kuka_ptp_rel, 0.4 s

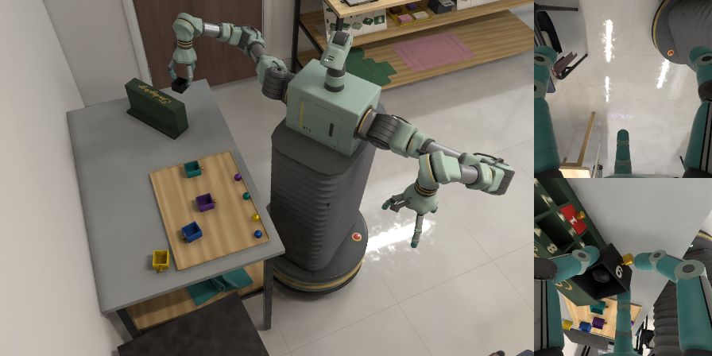R joints 106 133 -78 104 -136 132 -21, 73 -656 159, 23 2 -97, -54 83 -11, 45, tips 0 -37 146, 20 11 144, -27 17 147. L joints 148 79 -111 116 -133 159 -118, 299 427 309, 0 0 -100, 0 -100 0, 142, tips 0 82 147, 71 -41 147, -71 -41 147. Torso joints 286. Base. Camera 1170 497 1467, -52 -34 -79, -56 83 1

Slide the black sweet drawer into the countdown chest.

R: PTP_REL {A1 10.01, A2 2.53, A3 -14.36, A4 0.68, A5 -3.61, A6 -9.80, A7 8.86}
R: GRIP(30.5)
L: PTP_REL {A1 0.03, A2 0.06, A3 -0.03, A4 0.01, A5 -0.06, A6 0.03, A7 -0.07}
